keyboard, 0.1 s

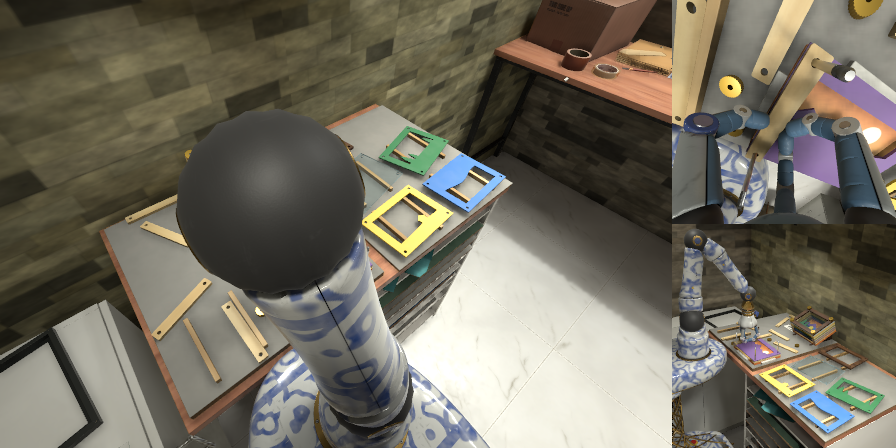R -95 617 341, -2 100 0, 77 2 63, 14, tips 0 -26 134, 8 7 132, -7 6 133. Base. Camera 663, 0 77 64, 100 0 0

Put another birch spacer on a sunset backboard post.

> x14 thumb 0 -3 2 index 0 2 0 middle 0 2 1
